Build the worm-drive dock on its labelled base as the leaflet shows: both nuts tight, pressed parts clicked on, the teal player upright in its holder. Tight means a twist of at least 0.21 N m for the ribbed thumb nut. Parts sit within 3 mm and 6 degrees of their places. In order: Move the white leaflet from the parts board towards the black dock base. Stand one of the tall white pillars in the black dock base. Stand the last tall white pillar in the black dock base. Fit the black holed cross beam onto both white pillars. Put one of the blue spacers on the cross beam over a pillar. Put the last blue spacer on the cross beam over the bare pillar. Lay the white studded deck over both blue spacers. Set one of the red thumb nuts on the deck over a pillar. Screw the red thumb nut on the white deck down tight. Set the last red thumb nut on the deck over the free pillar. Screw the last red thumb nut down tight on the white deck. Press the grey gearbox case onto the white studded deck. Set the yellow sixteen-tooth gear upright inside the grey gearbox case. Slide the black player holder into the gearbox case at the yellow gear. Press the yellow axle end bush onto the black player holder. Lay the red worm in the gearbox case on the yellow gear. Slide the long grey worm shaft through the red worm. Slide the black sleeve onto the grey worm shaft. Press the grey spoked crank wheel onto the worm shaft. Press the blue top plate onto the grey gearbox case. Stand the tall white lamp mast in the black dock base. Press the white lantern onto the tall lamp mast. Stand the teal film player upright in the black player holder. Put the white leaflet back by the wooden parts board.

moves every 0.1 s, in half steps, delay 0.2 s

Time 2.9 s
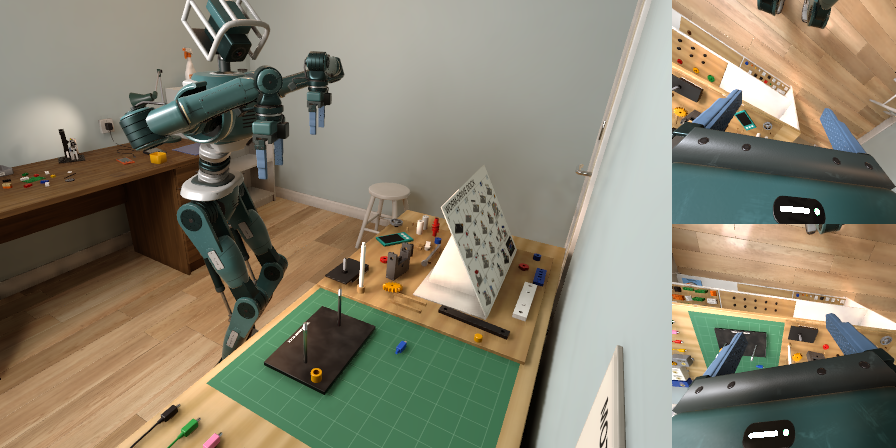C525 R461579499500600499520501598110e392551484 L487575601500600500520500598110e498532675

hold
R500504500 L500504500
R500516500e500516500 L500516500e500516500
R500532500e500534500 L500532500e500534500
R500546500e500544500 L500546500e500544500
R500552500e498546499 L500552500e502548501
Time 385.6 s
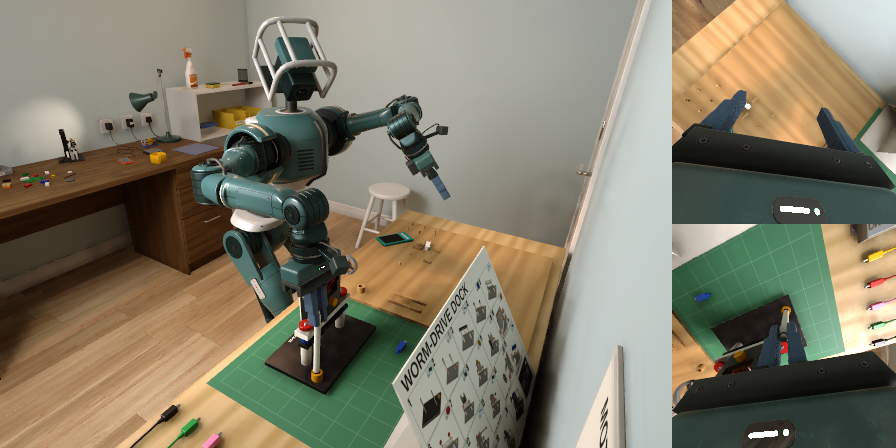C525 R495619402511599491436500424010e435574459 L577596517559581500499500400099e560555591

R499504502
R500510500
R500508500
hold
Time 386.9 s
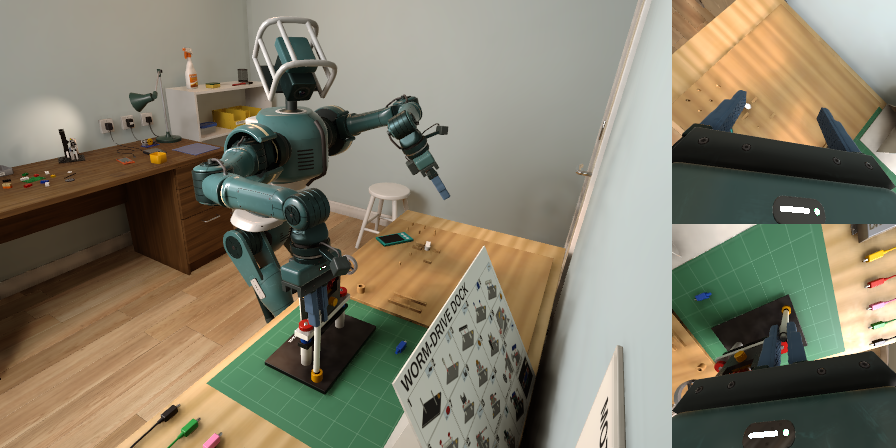C525 R495619402511599491436500424010e436574459 L577596517559581500499500400099e560555591

hold
R498502499
R498498499
R497496501
R497498501
R497504501
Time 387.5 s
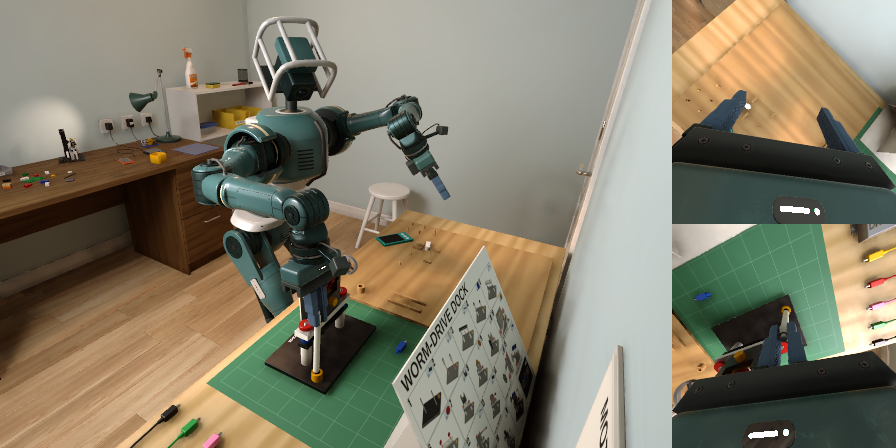C525 R495619402511599491436500424010e435574459 L577596517559581500499500400099e560555591

R498510499
R500508500
hold
R500508500502500501500
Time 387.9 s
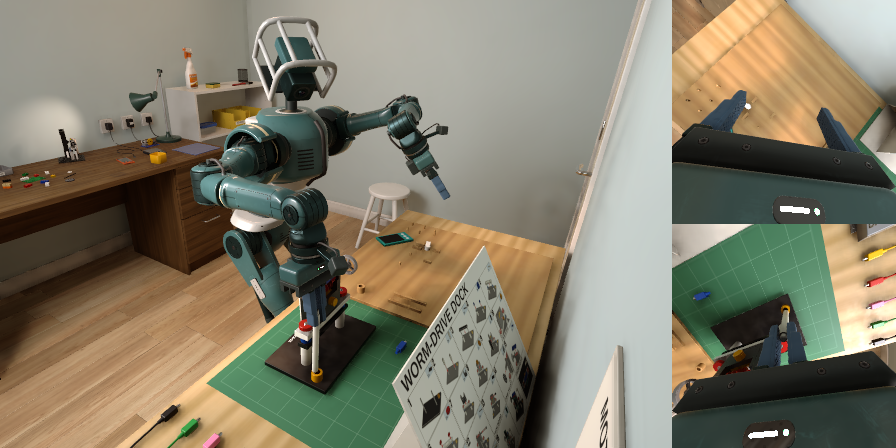C525 R494619402511599491435500424010e435574459 L577596517559581500499500400099e560555591

hold
hold
R500502500
R500498500
R502496501
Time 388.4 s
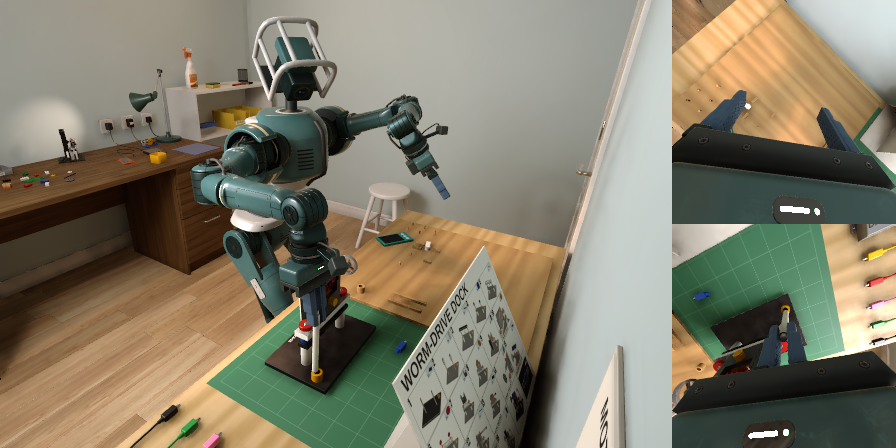C525 R494619402511599491435500424010e435574459 L577596517559581500499500400099e560555591

R506498502
R505504504
R502510501
R498508499
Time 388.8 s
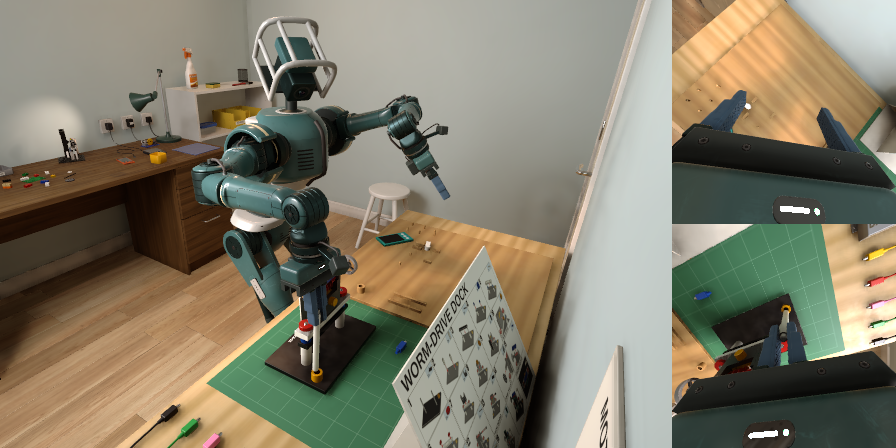C525 R495619402511599492435501424010e436574459 L577596517559581500499500400099e560555591

hold
hold
R498502499
R498498499
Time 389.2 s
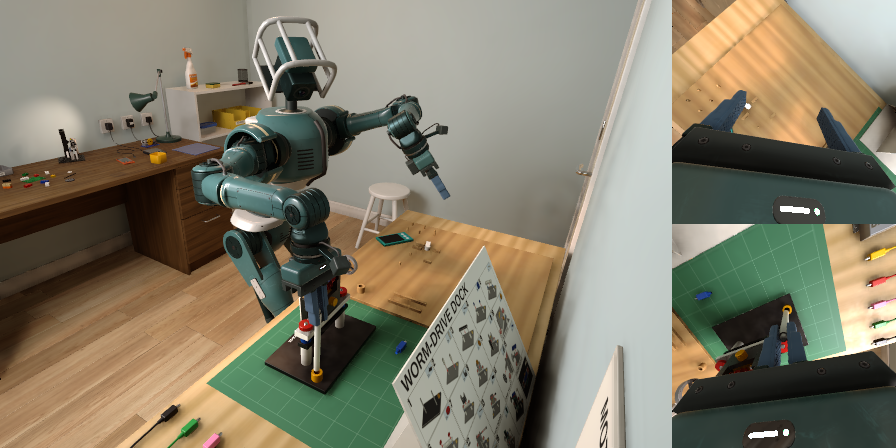C525 R495619403511599492435501424010e435574459 L577596517559581500499500400099e560555591

R496496498
R496498498
R496504498
R498510499
R500508500
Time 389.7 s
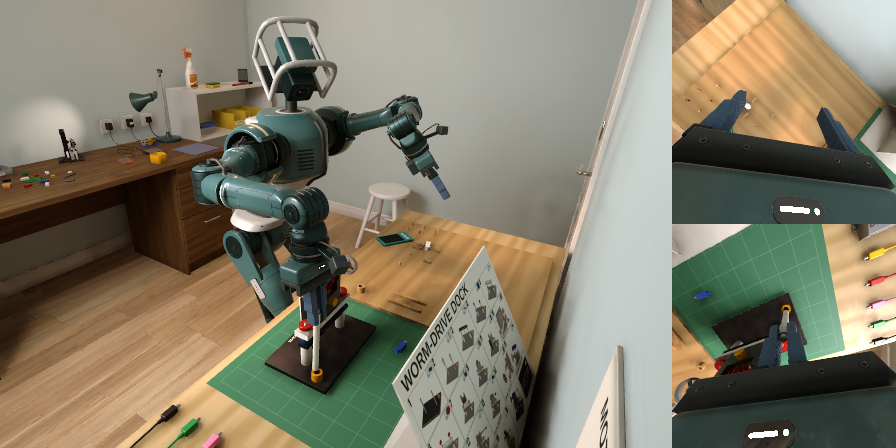C525 R494619402511599492435501424010e435574459 L577596517559581500499500400099e560555591

hold
R500508500
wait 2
R500502500
R500498500
R502496501
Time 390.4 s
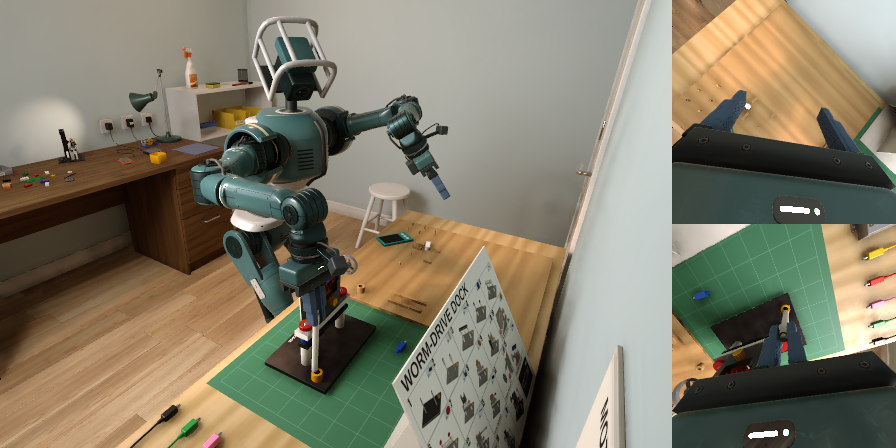C525 R494619402511599491435500424010e435574459 L577596517559581500499500400099e560555591

R506498502
R504504502
R502510501
R500508500
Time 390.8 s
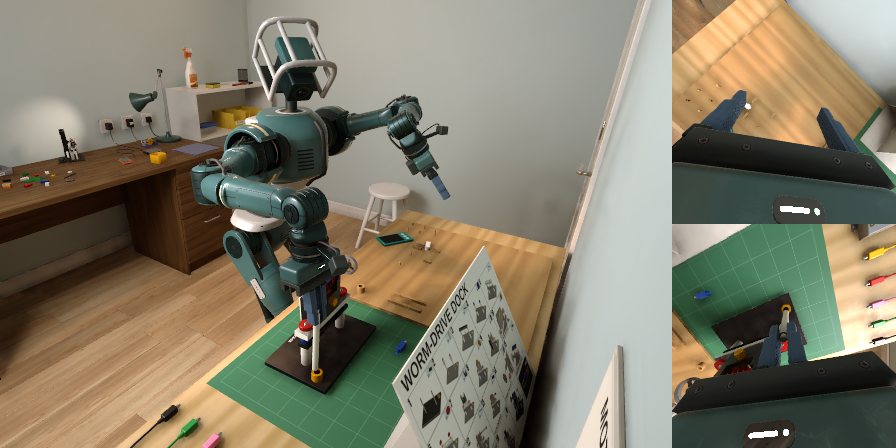C525 R495619403511599492435501424010e435574459 L577596517559581500499500400099e560555591

hold
hold
R498502499
R498498499
R499496497
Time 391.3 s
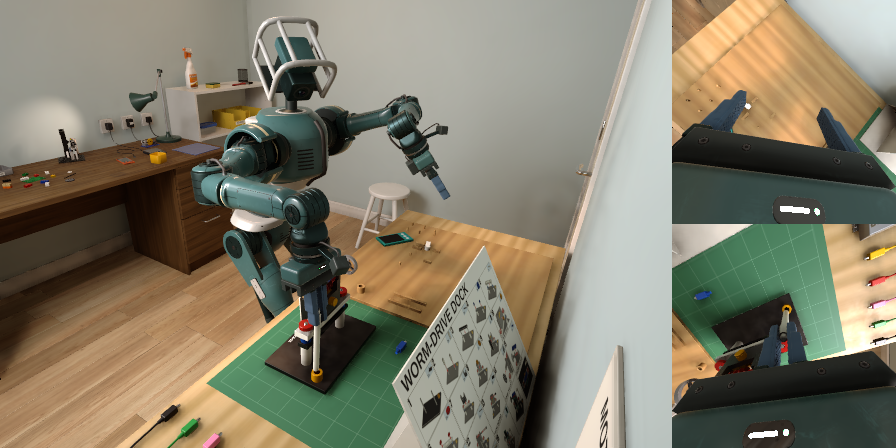C525 R495619403511599491435500424010e435574459 L577596517559581500499500400099e560555591

R500498496
R500504496
R499510497
R500508500
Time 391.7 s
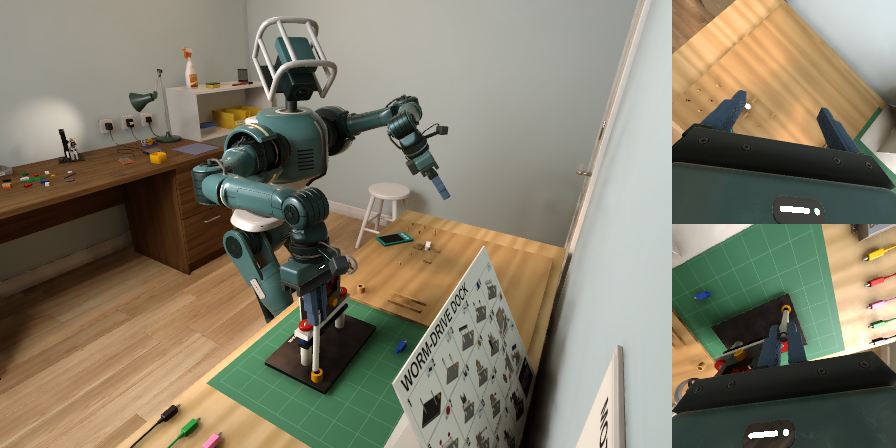C525 R495619402511599492435501424010e436574459 L577596517559581500499500400099e560555591

hold
hold
R498502499
R500498500
R502496501
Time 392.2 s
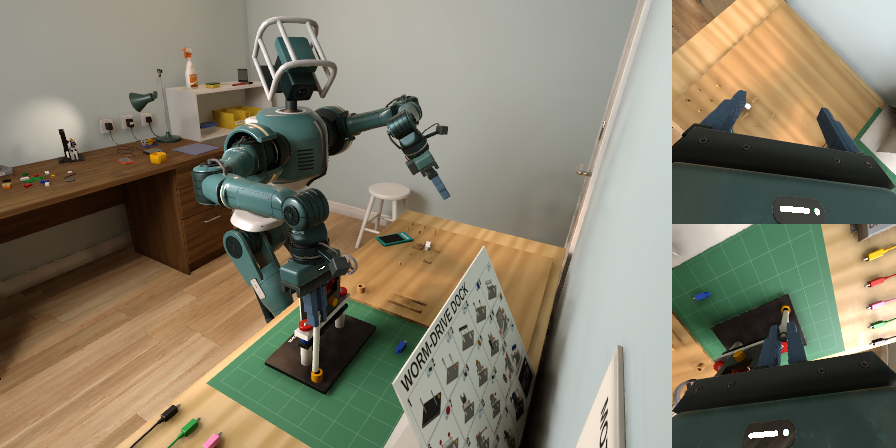C525 R495619402511599492436500424010e436574459 L577596517559581500499500400099e560555591

R504496502
R502504501
R500510500
R500508500
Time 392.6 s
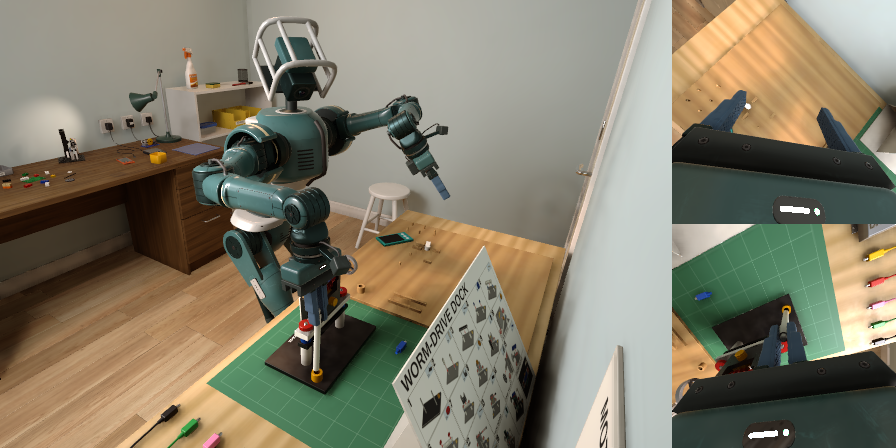C525 R495619402511599492436500424010e436574459 L577596517559581500499500400099e560555591

R500508500
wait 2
R500502500
R498496499
R497496503
R493498506
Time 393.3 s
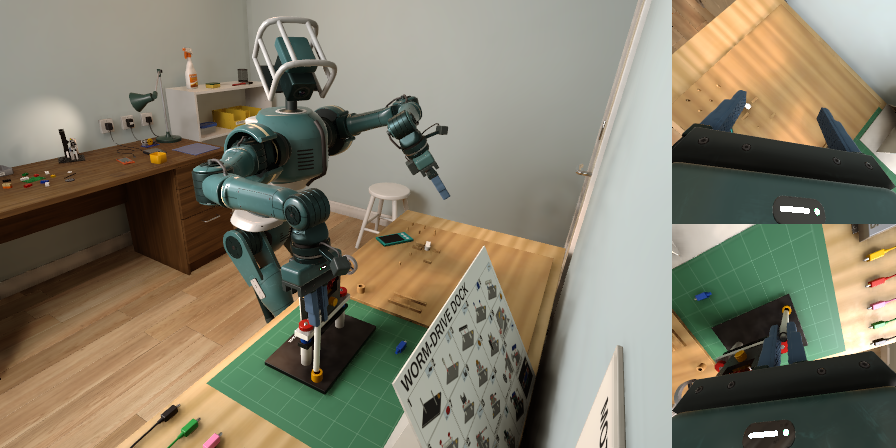C525 R495619402511599491435500424010e436574459 L577596517559581500499500400099e560555591

R496504505
R499510502
hold
hold
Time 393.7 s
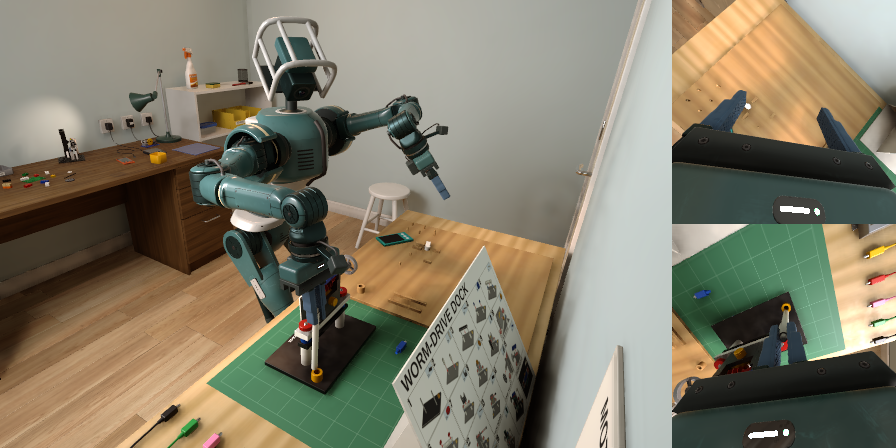C525 R494619403511599492435501424010e434574459 L577596517559581500499500400099e560555591

R499508497
hold
hold
R500502500
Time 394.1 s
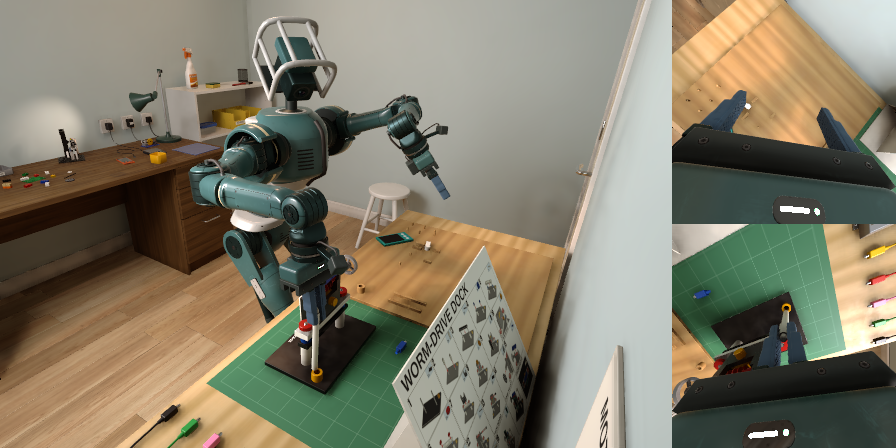C525 R494619403511599492435501424010e434575459 L577596517559581500499500400099e560555591

R501498498
R503496493
R507496490
R507504494
R503512499
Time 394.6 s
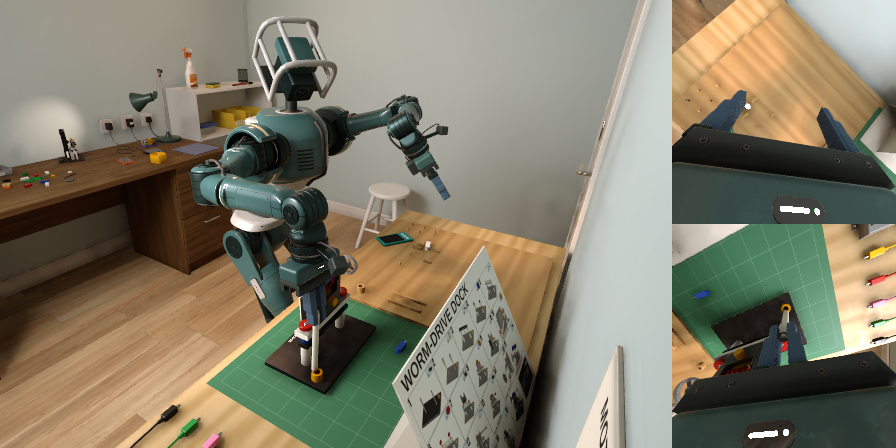C525 R495619402511599492435501424010e436574459 L577596517559581500499500400099e560555591

hold
R498508499
hold
hold
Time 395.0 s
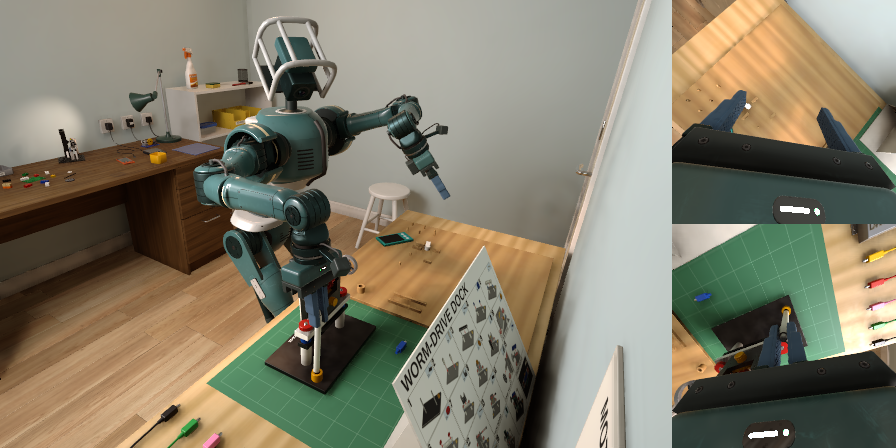C525 R495619402511599491435500424010e436574459 L577596517559581500499500400099e560555591

R498502499
R498496499
R496496500
R493498501
R493506501
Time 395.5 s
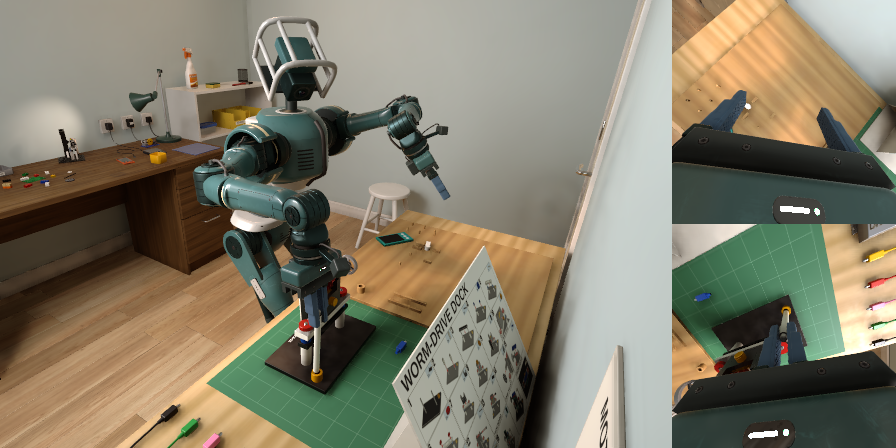C525 R495619401511599492435501424010e436574459 L577596517559581500499500400099e560555591

R497510501
R500508500
hold
hold
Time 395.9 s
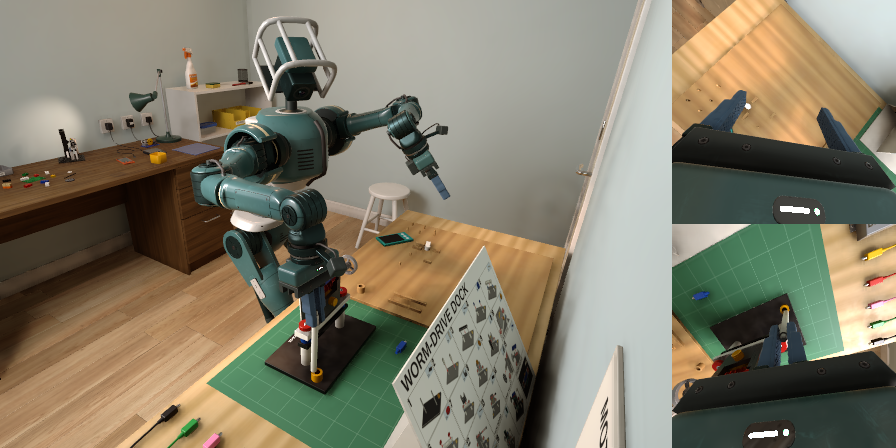C525 R494619402511599491435500424010e435575459 L577596517559581500499500400099e560555591

R500502500
R502496501e502492501
R506496502e501490503
R510498507
R508504506
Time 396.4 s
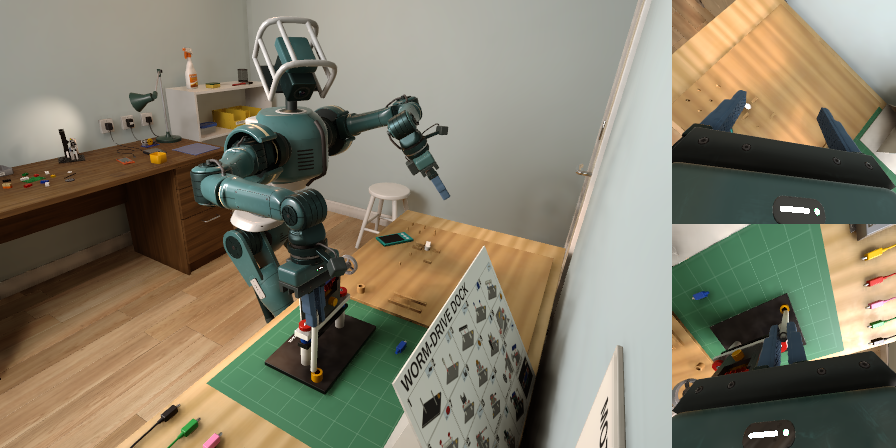C525 R494619402510599492435500424010e435574459 L577596517559581500499500400099e560555591

R504510502
R500508500
hold
hold
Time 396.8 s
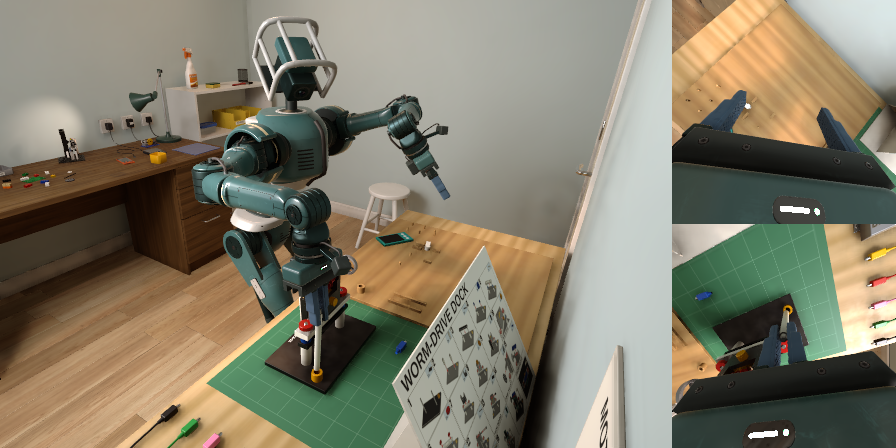C525 R496619403511599492435500424010e436574459 L577596517559581500499500400099e560555591

R498502499
R498496499
R494496498
R490498498
R492504499
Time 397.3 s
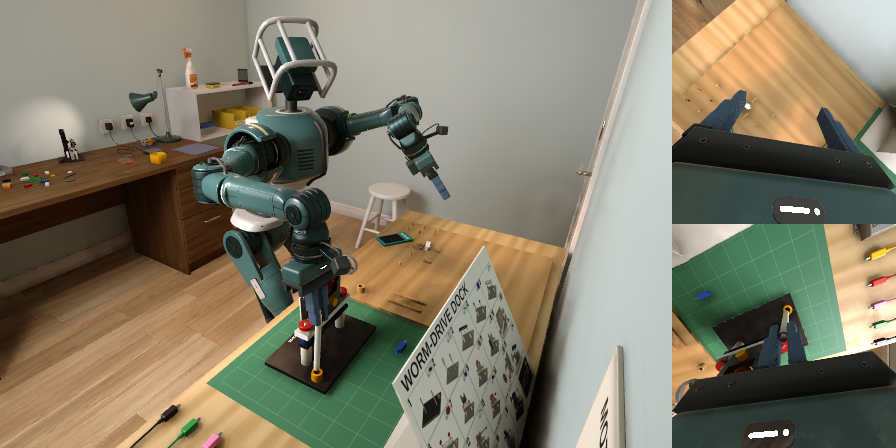C525 R495619403511599492435501424010e435573459 L577596517559581500499500400099e560555591

R496510498
R500508500
hold
hold
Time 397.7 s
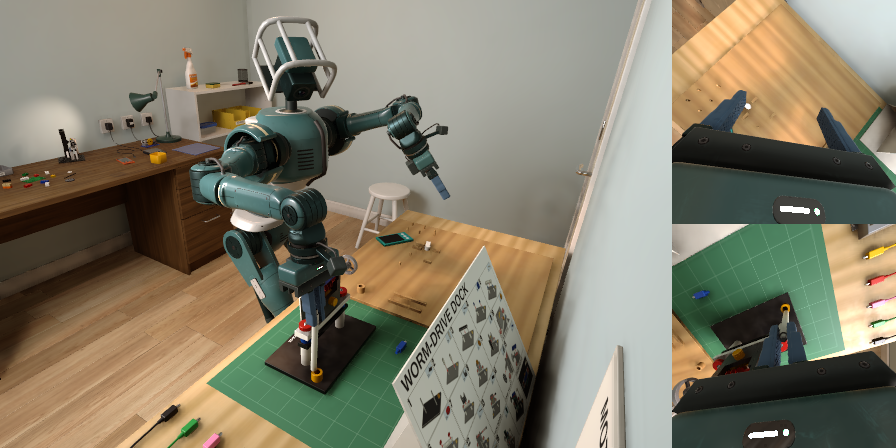C525 R494619402511599492436501424010e434574459 L577596517559581500499500400099e560555591

R500502500
R500496500
R504496502
R507498505
R505506504
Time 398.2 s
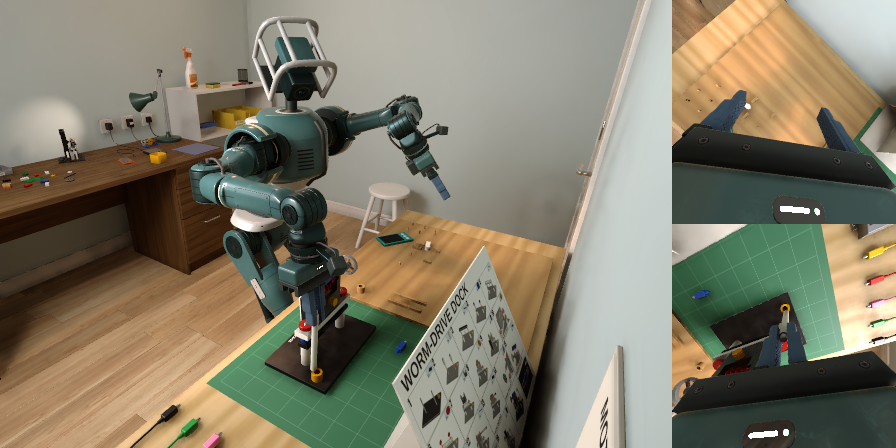C525 R494619402511599492435501424010e434574459 L577596517559581500499500400099e560555591

R502510501
R500508500
hold
hold
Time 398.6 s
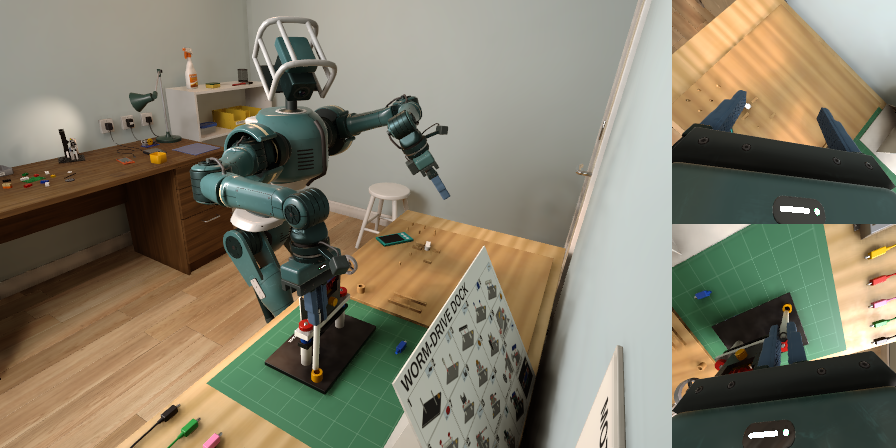C525 R495619403511599491435500424010e435574459 L577596517559581500499500400099e560555591

R501502498
R499496497
R499496493
R498498490
R499504493
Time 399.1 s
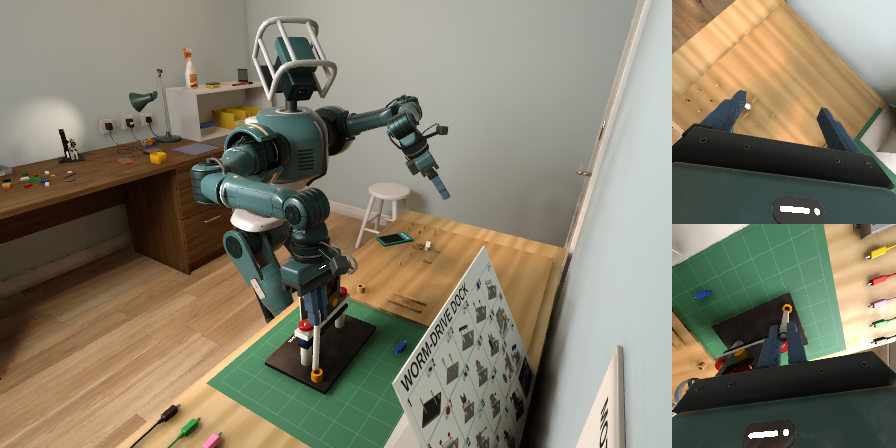C525 R495619403510599492435501424010e435574459 L577596517559581500499500400099e560555591

R500510496
hold
hold
hold
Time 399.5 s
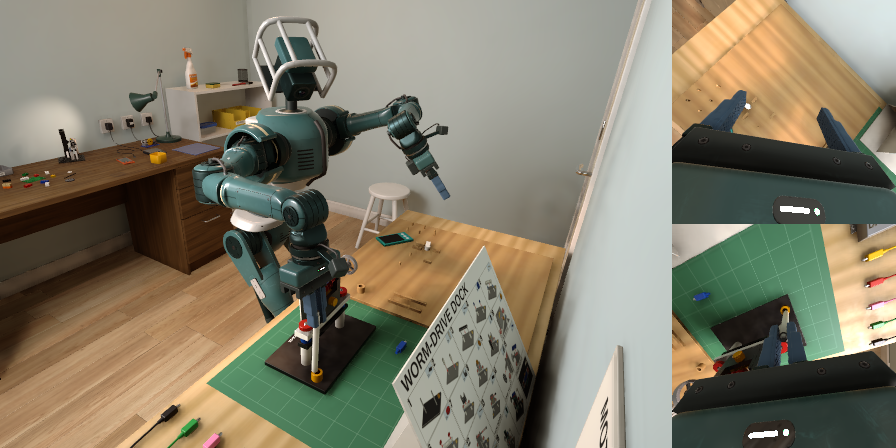C525 R495620401511599492435501424010e436574459 L577596517559581500499500400099e560555591

R498502499
R500496500
R504496502
R507498503
R505504504
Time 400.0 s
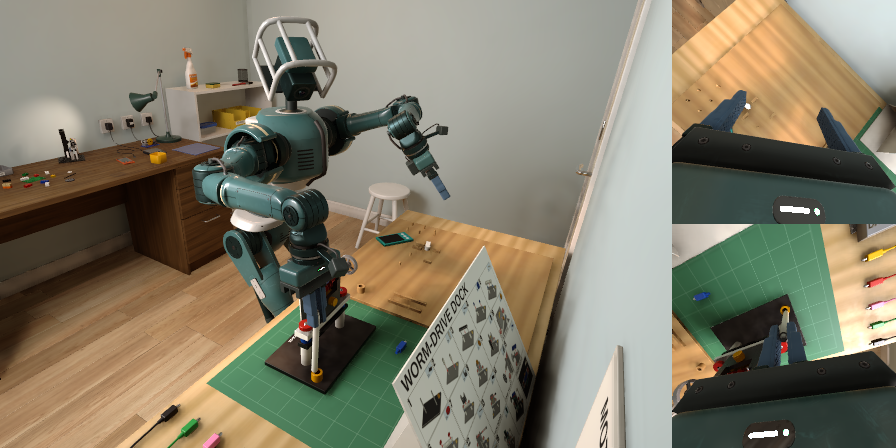C525 R495619402511599492435501424010e436574459 L577596517559581500499500400099e560555591

R502510501
R500508500
hold
hold
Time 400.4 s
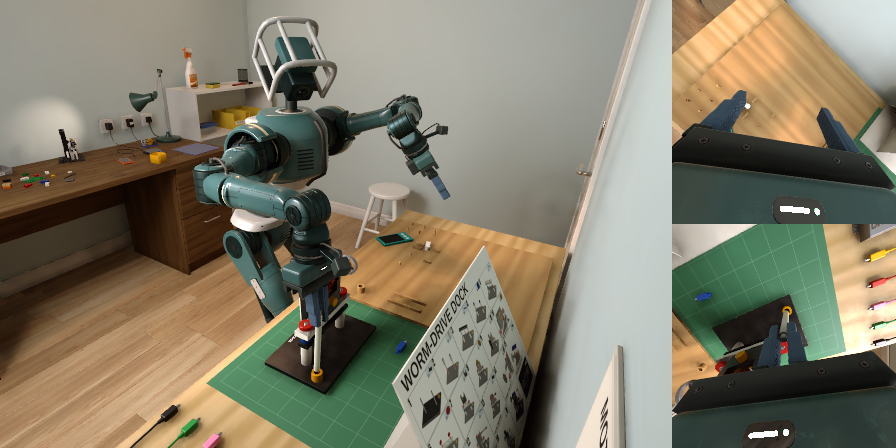C525 R496620402511599492435501424010e436574459 L577596517559581500499500400099e560555591

hold
R498502499
R498496499
R500490500
R500486500
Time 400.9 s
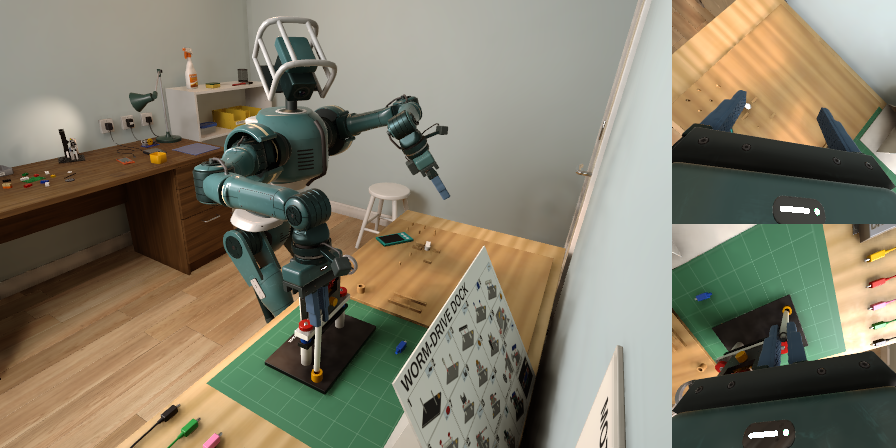C525 R496620402511599492436500424010e436574459 L577596517559581500499500400099e560555591

R500490500
hold
hold
hold
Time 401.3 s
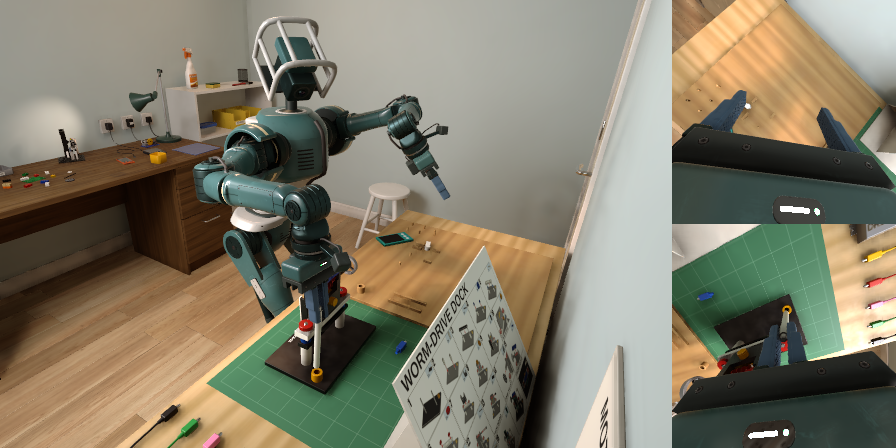C525 R495617402511599492435501424010e436573459 L577596517559581500499500400099e560555591

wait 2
R498500499497500497500
R496502498494500493500
R497504497
R499506497
R500508500
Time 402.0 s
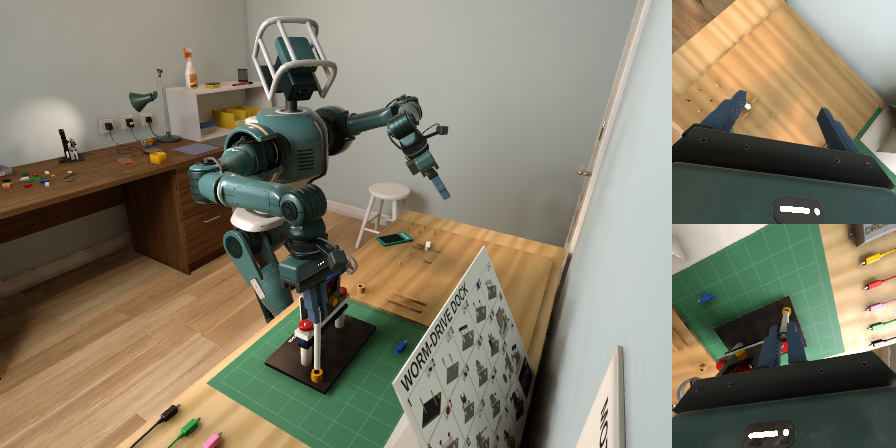C525 R495618402513598489435500424010e434574459 L577596517559581500499500400099e560555591

R500510500
R500510500
R500510500
R500508500
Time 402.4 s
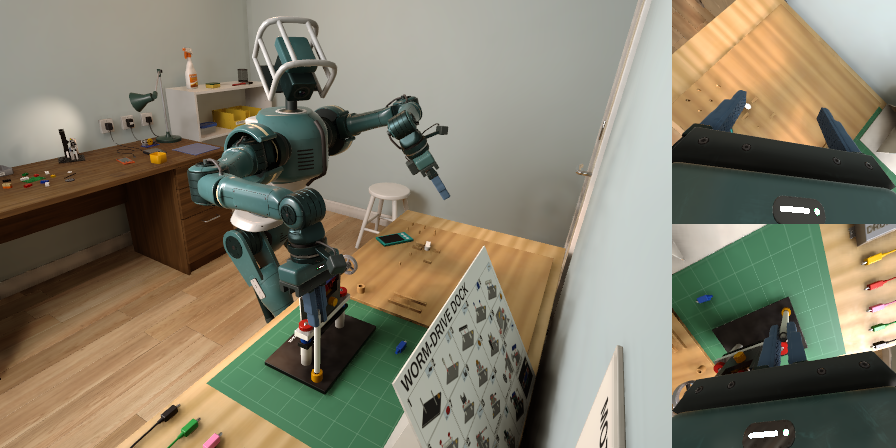C525 R495620402513598489435500424010e433574459 L577596517559581500499500400099e560555591

hold
hold
hold
R500508500
R500516500
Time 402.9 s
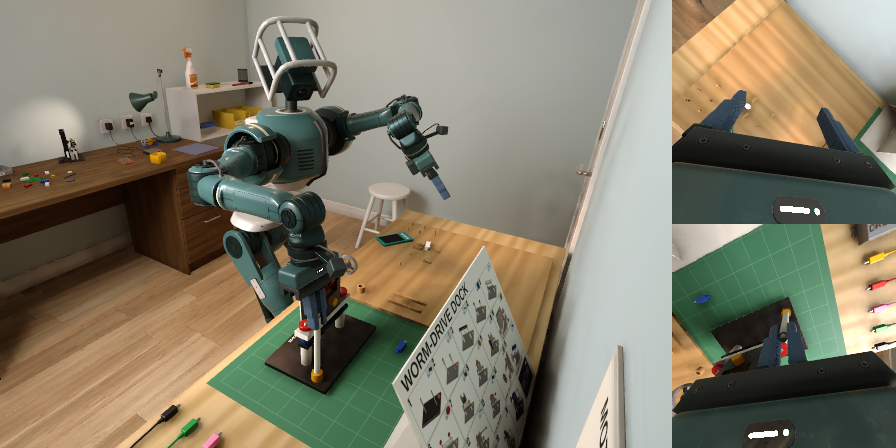C525 R495621402514598489435501424010e433575459 L577596517559581500499500400099e560555591

R500518500
R500514500
R500508500
hold
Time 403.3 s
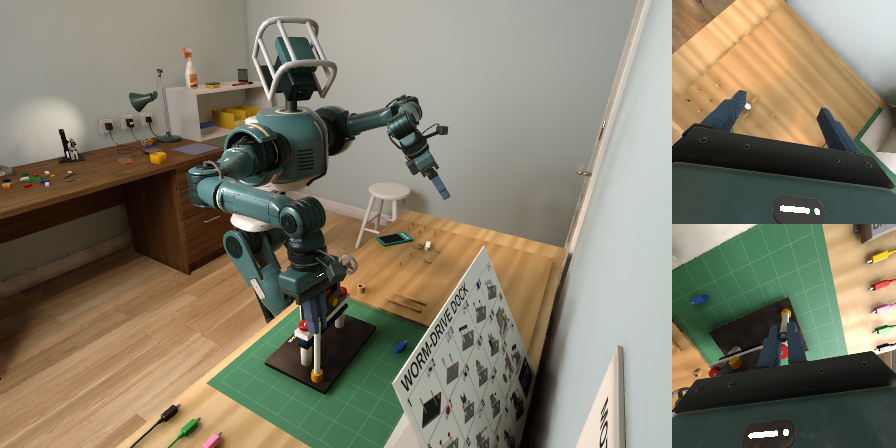C525 R495624402513599489435501424010e433576459 L577596517559581500499500400099e560555591

hold
R500502500
R500502500500500500518
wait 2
R500500500
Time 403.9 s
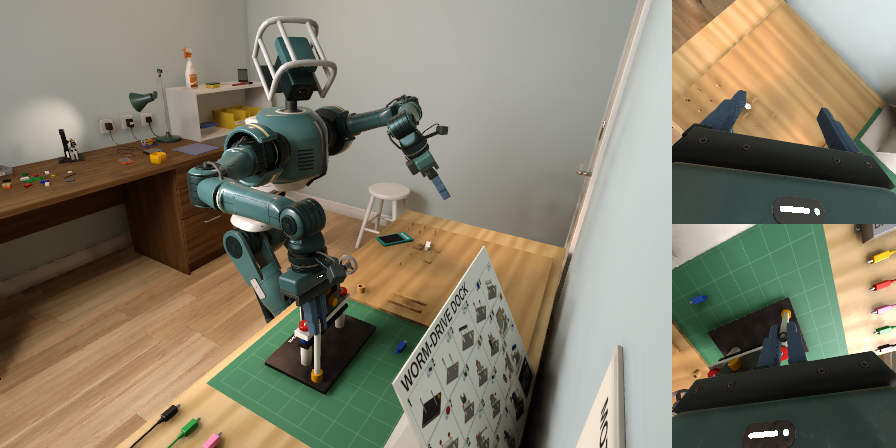C525 R495624402514598489435500424015e433576459 L577596517559581500499500400099e560555591

R500496500
R499478502
R497458503
R497452503
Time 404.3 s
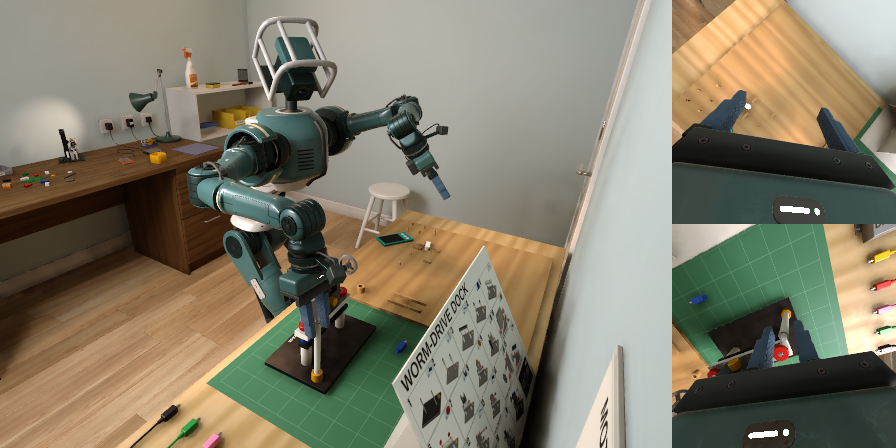C525 R495624402514598489435500424028e433576459 L577596517559581500499500400099e560555591

R497458503
R499476502
R500492500
hold
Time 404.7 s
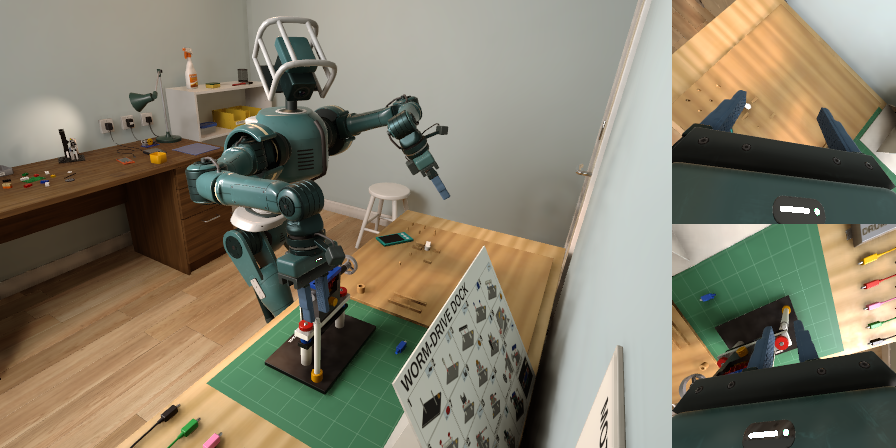C525 R494614402514598489435500424028e433573459 L577596517559581500499500400099e560555591

hold
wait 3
R513488514501496498534 L501502522499496502500
R527476533499492497500 L506506548498490506500
R544472560497490497500 L510510580499484508500e533490562
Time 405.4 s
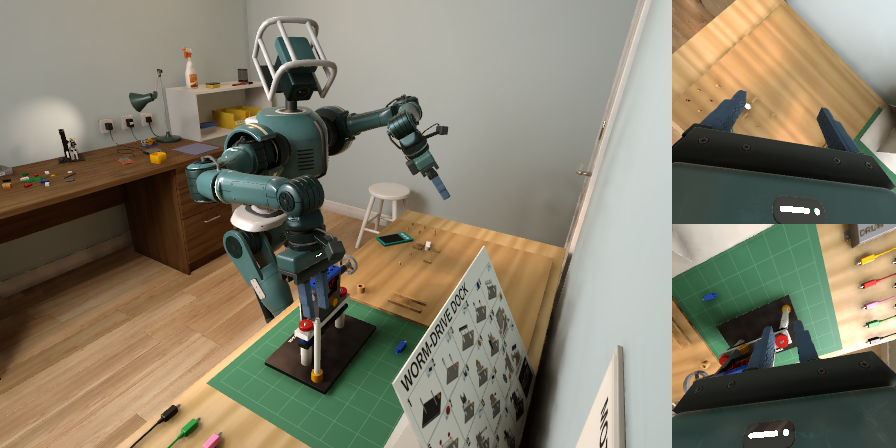C525 R494614403514598489436501423029e433573460 L577596518559581500500500400099e561555592

R556478583498490495500 L511514602497480512500e535482582
R564484595500490496500e497490501 L511514613497478512500e532480594
R565490597499492497500 L511514618499478513500e525480600
R564496599499492497500 L511514618498478514500e522492601
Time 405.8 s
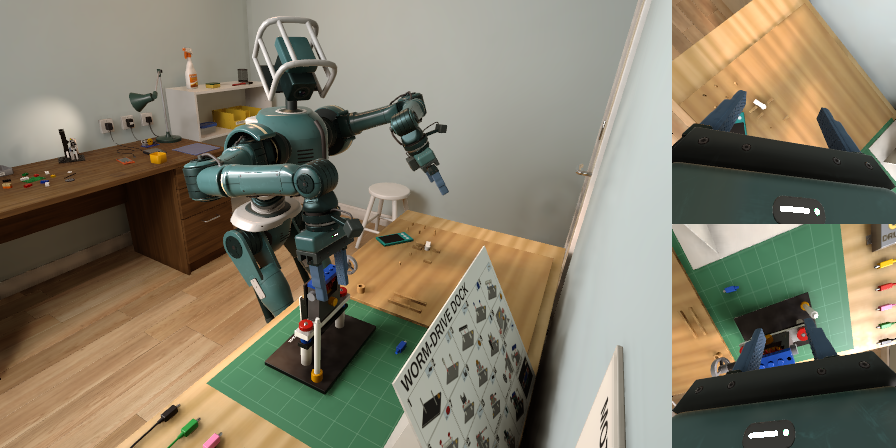C525 R503609415517598489441501419060e431572460 L579598533554584504510498401099e567553604

R563500598499492497500 L510514615496476514500e520506602
R563502598499494497500 L510514615496476514500e515514604
R563504598501494498500 L510514615498476514500e508518605
R561506597501494498500 L511514613499478513500e499520604
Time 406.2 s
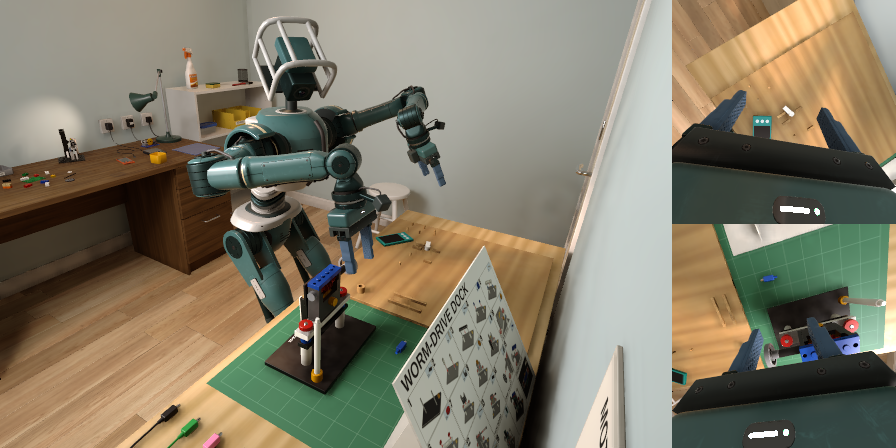C525 R517607436520597488446501416062e435570460 L581601559544589510527497404099e572552626

R561508597499494497500 L510514604499480513500e493522599
R560510599499494497500 L508510579499484508500
R562512600500494496500 L504506552499488506500
R561516597500494496500 L502502525
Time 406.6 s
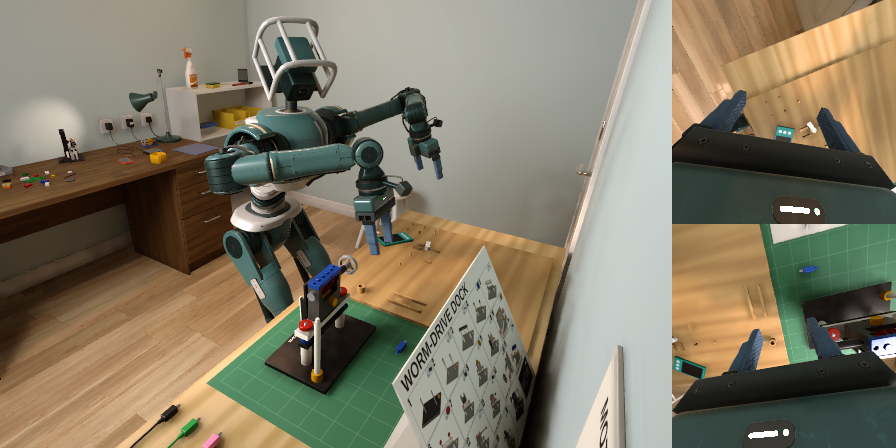C525 R531609458522597488450501414062e445568460 L583605583533593514542499409099e572556649

R559518597499494497500
R559520597501494498500e577490524 L500500500
R559522597501494498500
R559524597499494497500
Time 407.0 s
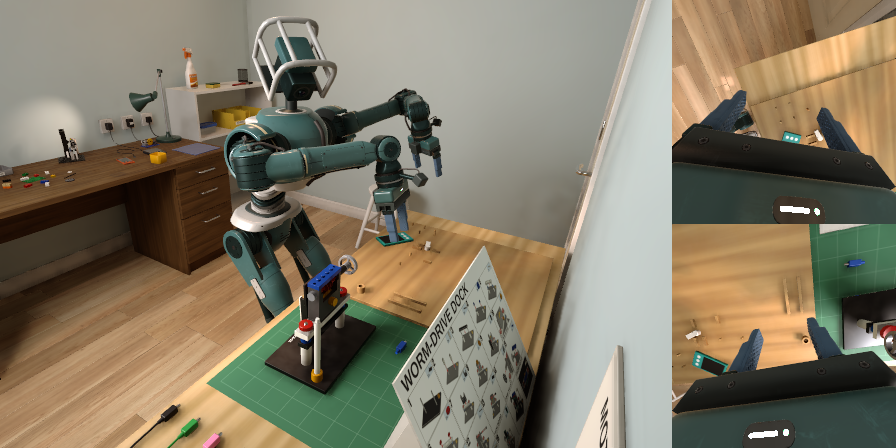C525 R544612480524596488454501411062e460567463 L584605590530594516547500412099e571558656

R559526597499494497500
R559528597499494497500
R557532596499494497500
R555536595497494497500
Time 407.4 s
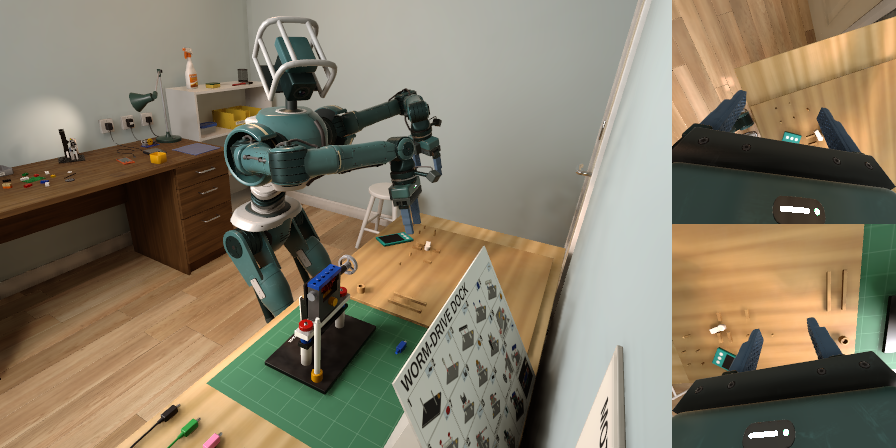C525 R559618505526596489458501409062e482567473 L584605590530594516547500412099e571558656

R554540592497492497500
R552546592500492496500
R551552589500492496500e557520565
R546562580498490495500
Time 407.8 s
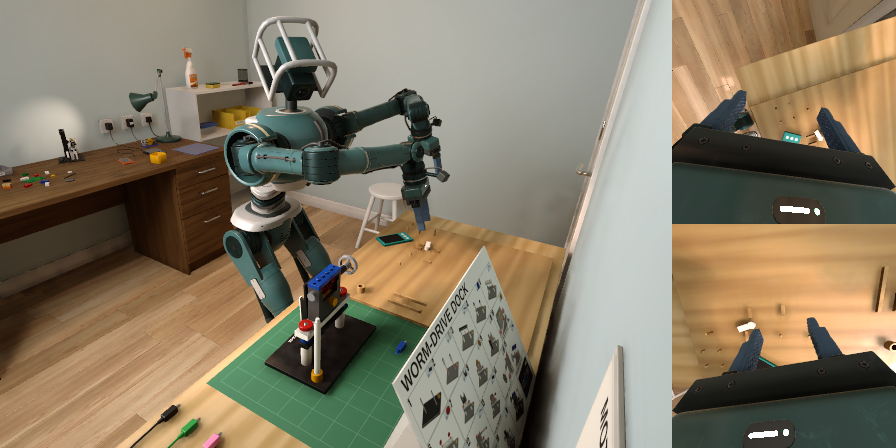C525 R571627526528595489463500407062e498571486 L584605590530594516547500412099e571558656

R536568569498490495500
R524560547499492497500
R513544525499494497500
R505524509499496497500
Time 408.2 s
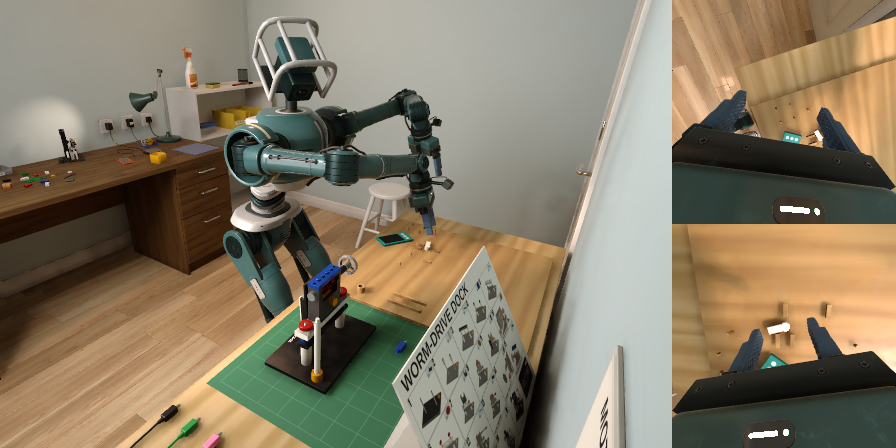C525 R580639541531594490468500405062e507576497 L584605590530594516547500412099e571558656

hold
hold
hold
hold
